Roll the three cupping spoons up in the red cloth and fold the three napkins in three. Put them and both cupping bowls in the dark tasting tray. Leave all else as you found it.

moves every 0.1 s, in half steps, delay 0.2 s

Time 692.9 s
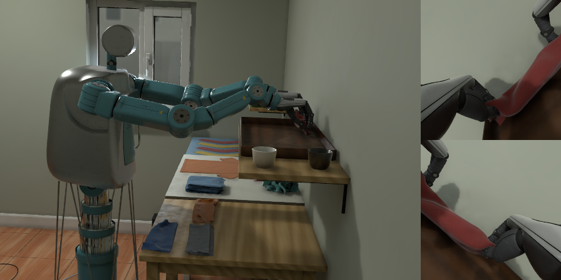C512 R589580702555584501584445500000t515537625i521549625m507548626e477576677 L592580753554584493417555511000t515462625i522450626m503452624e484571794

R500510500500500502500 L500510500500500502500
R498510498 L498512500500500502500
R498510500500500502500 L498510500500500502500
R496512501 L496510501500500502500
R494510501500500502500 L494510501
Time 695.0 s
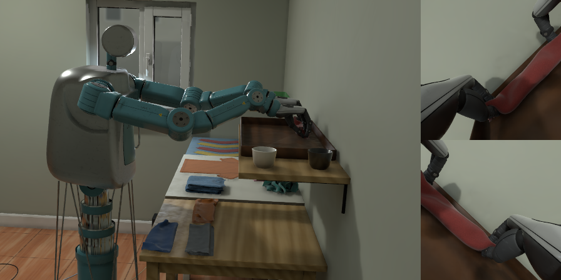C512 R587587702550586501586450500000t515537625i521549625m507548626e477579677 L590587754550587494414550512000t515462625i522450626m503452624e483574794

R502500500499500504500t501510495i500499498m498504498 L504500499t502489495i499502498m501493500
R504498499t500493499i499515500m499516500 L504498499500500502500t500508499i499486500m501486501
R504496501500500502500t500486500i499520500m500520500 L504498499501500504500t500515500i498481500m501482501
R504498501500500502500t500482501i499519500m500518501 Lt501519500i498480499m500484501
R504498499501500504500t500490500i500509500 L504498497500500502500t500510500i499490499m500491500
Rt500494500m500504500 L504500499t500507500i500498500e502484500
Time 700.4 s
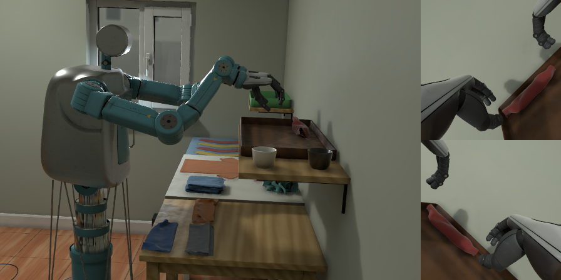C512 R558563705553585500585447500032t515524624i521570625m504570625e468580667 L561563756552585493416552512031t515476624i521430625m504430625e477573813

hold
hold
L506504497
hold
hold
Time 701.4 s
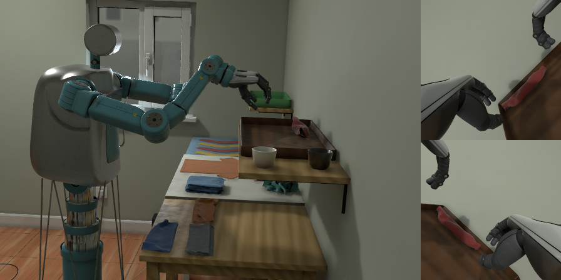C512 R546562707553585499585447499032t515524624i521570625m504570625e457580670 L550562758552585492416553513031t515476624i521430625m504430625e468573815

R432510520500494502500 L428508518500504502500
R426514520501492504500 L424514521500504502500
R426518520501492504500 L424518519500504502500
R434522519499494504500 L433522515501504504500
R446528516499494504500 L445528510501504506500e486518530
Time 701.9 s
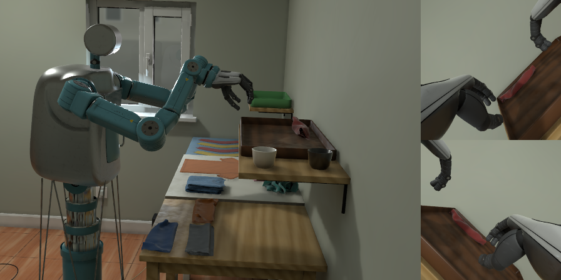C512 R529564712552585502585448503032t515524624i521570625m504570625e454586667 L532564762552585491417553515031t515476624i521430625m504430625e465579824

R457540512499494506500 L456542506501504508500
R465556511499496508500 L464556503501504508500
R471574510499498510500 L470572502501504508500
R475586510499498510500e468544484 L476584501503502510500
R479592507499498508500 L478592501503502510500
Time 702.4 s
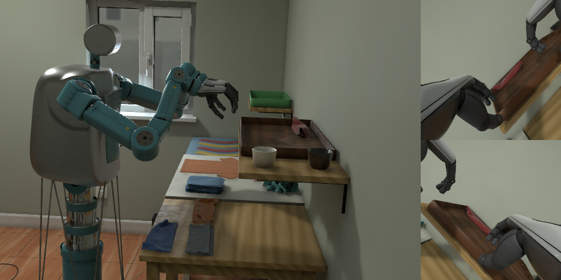C512 R516575716548587504587451508032t515524624i521570625m504570625e449594665 L519575764548587489415549519031t515476624i521430625m504430625e461586832

R478592505499496508500 L478592501501504508500
R479588507499496508500 L476588501501504508500
R477584509499498506500 L478584501
R477580509501498504500 L478582501503502506500e468532519
R477582507501498506500 L476582501501502506500e467528521
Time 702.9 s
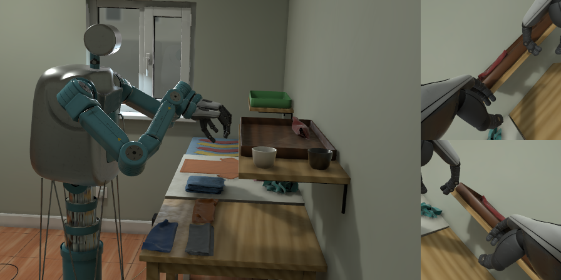C512 R510599718542591504590458510032t515524624i521570625m504570625e439606661 L513598765541591490412542522031t515476624i521430625m504430625e452599837

R478582505499498506500 L476580501501502506500
R479582507499498504500 L478582501501502504500
R483582506499498504500 L482582502503502504500
R485582506501498504500e464522491 L486582502501502504500
R489580506501498504500 L490582499501502504500
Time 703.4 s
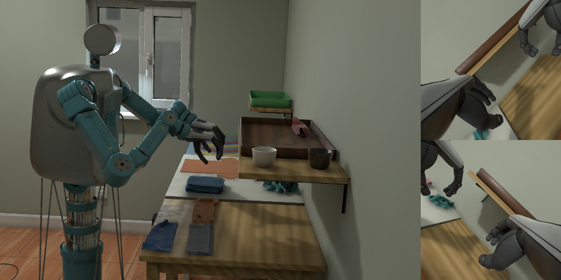C512 R504620719538592505592462512032t515524625i521570625m504570625e428616659 L507620765537592490411538524031t515476624i521430625m504430625e443607841

R491580505501498504500 L492580499501502504500
R495572505 L492572497
R495566505498500502500 L494566497500500502500e482514499
R497556505 L497556496
R498548502 L497548496
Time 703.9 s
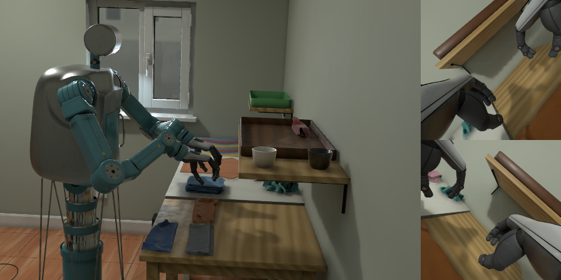C512 R502639721535594505593465513032t515524625i521570625m504570625e419621658 L505639765534594490410535526031t515476624i521430625m504430625e435614842

R498538502 L497538496
R498526502 L500528498
R500514502 L500514498500500502500
R500506500
L500500500
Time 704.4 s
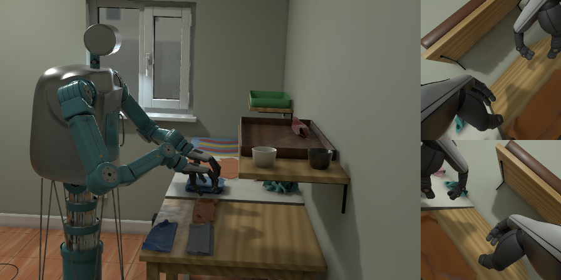C512 R501651722534594505593465513032t515524625i521570625m504570625e415624660 L504651764533594490410535525031t515476624i521430625m504430625e432617841

hold
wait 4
L502498502
hold
hold
hold
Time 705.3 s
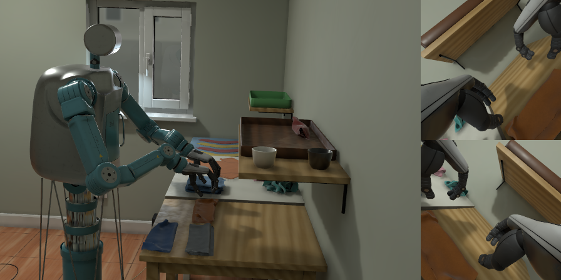C512 R501651722534594505593465513032t515524625i521570625m504570625e415624660 L504651764533594491409534526031t515476624i521430625m504430625e432617840

R508510501 L507510493500500498500
R518520501 L516522486
R523528503 L519532479500500498500
R523534503502500498500 L521532479
R521536503 L518536483500500498500
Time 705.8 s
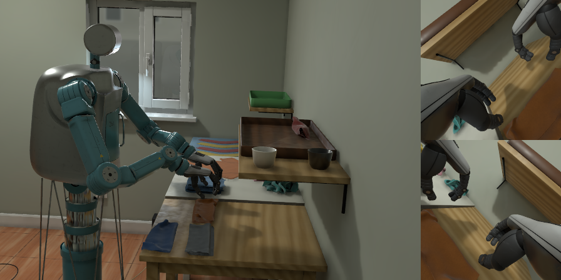C512 R504654722534594504593465513032t515524625i521570625m504570625e416624661 L506654762533594490410535525031t515476624i521430625m504430625e432618839

R516538502502500498500e503502510 L516536486
R512538502499500496500 L512540488500500498500
R508540501 L509540493499500496500
R504540501 L503540495
R502538500 L502538498
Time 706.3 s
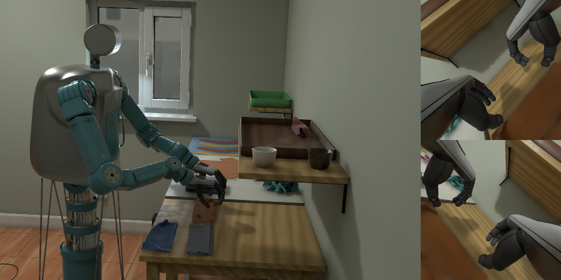C512 R508664722536593505592463513032t515524625i521570625m504570625e416625664 L511664758535593490410536525031t515476624i521430625m504430625e432621832

R500532500 L500532500e497504494
R500524500 L500524502
R500512500
hold
hold
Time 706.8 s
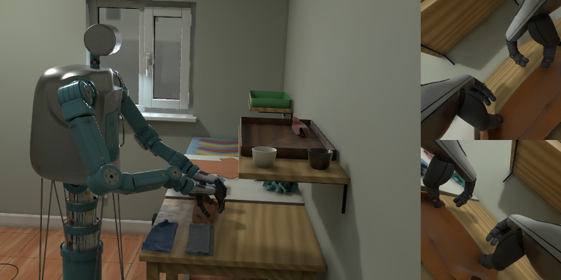C512 R509672723537593505592463513032t515524625i521570625m504570625e415627667 L511672758536593490411537525031t515476624i521430625m504430625e431623829

R500502500 L500502500
hold
L500504500
hold
R500502500
L500502498
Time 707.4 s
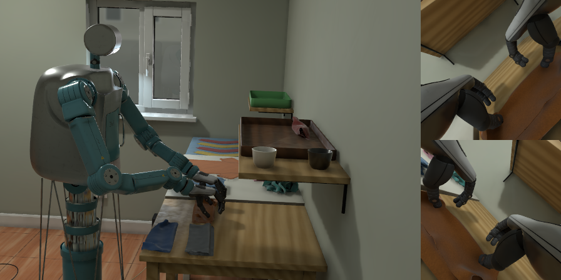C512 R509672723537593505592463513032t515524624i521570625m504570625e415627668 L511672758536593490411537525031t515476624i521430625m504430625e431623828

R494502499 L494504499
R486502500 L484504500
R478502501 L478502503
R476500501 L476502503
R476502501 L476502501
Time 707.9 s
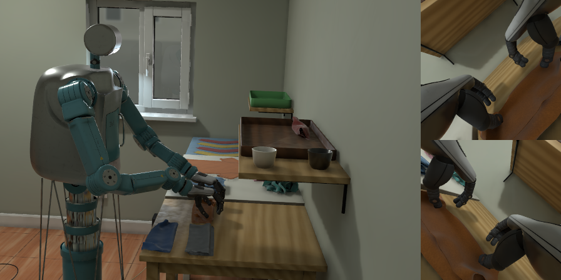C512 R507673723537593505592463513031t515524624i521570625m504570625e414628667 L509673758536593490411537525030t515475624i521430625m504430625e430624829

R478502501 L476502501
R476502501 L476502501t500502500
R476502501 L476502501
R476502503t501499500 L476504501
R476504503t501498500 L476502501t500503501
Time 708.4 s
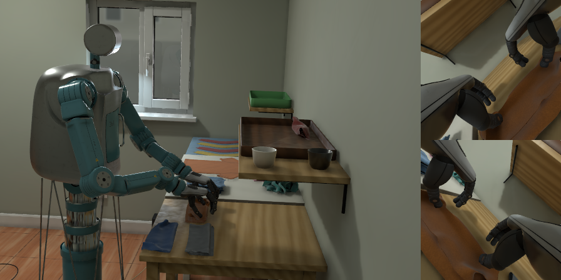C512 R501673723537593505592463513031t515525624i521570625m504570625e409629666 L504673758536593490411537525030t515475624i521430625m504430625e426625831

R476502501 L476502503t500504501
R476502501 L476502503
R476502501t500497500 L478504501t500504501
R478502501 L476504501
R478502501t500496500 L476504501t500505501
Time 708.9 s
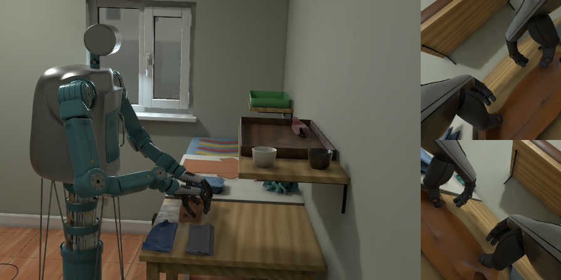C512 R494673724537593505592463513030t516525624i521570625m504570625e404630665 L497673759536593490411537525030t515475624i521430625m504430625e421626833

R476502501t500496501 L476502501
R476502503 L476504501t500506501
R476502501 L476504501
R476504501t499496501 L476504503
R476504501 L474504504
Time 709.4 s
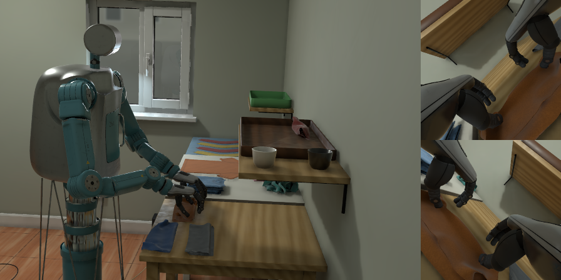C512 R488673724537593505592463513031t515524624i521570625m504570625e399631664 L491673759536593490411537525030t515475625i521430625m504430625e417627835

R476504501 L474504502
R476502501t500495501 L476504501t501506500
R476502501 L476504501
R476504501 L476504501
R480504503 L480502501
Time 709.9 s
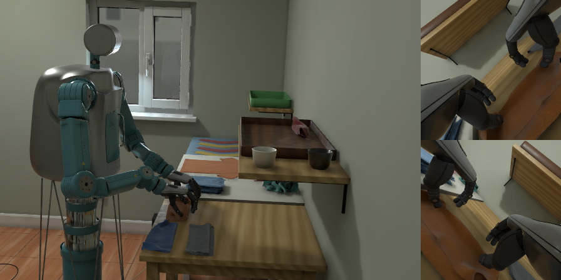C512 R482673724537593505592463513031t515524624i521570625m504570625e394631663 L484673760536593490411537525031t515476624i521430625m504430625e413628836

R490504501t501495501
hold
Lt500503501
hold
R498504500 L498504500t499502501
R492504501 L492504501
R484502500t501494500 L486502502
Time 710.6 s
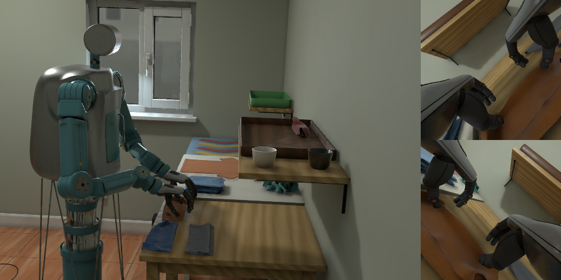C512 R479673725537593505592463513031t515524625i521570625m504570625e391632663 L481673760536593490411537525033t516478625i521430625m504430625e411628837

R480502501 L482502502
R478504501 L480502501t500503500
R478504501t500496501 L480502501
R480502501 L480502501
R480502501 L482502500
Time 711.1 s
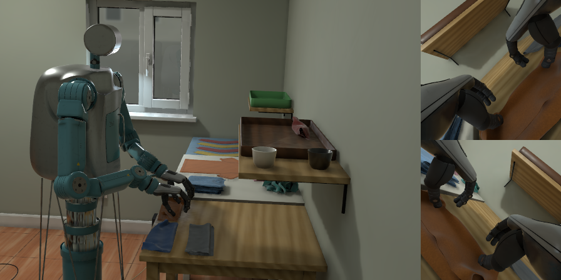C512 R475673725537593505592463513033t516522624i521570625m504570625e388632662 L478673760536593490411537525032t515477625i521430625m504430625e408628838

R480504503 L480502501t500502500
R478504501t500497500 L480502501t500502500
R478504501 L482502502
R478502501 L482502502
R478502503 L480502501t500502500
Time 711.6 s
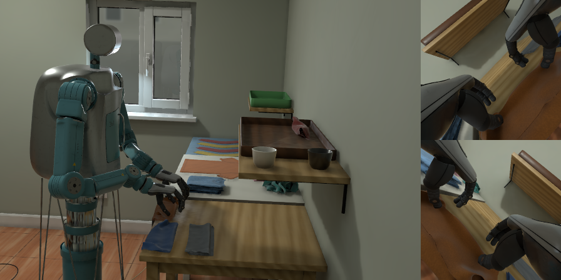C512 R469673725537593505592463513032t516523625i521570625m504570625e384631662 L472673760536593490411537525032t515477624i521430625m504430625e404629839

R480502503 L480502501
R482504502t499498500 L482502500
R488504502 L490502501t500502501
R494502501t499498501
hold
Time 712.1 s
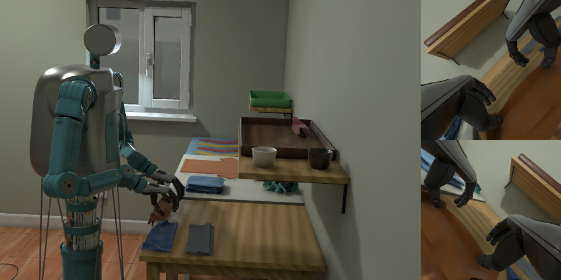C512 R465673725537593505592463513033t515523624i521570625m504570625e379631662 L468673761536593490411537525032t515476624i521430625m504430625e401629840

R500502500t500497501 L500502500
hold
hold
hold
hold
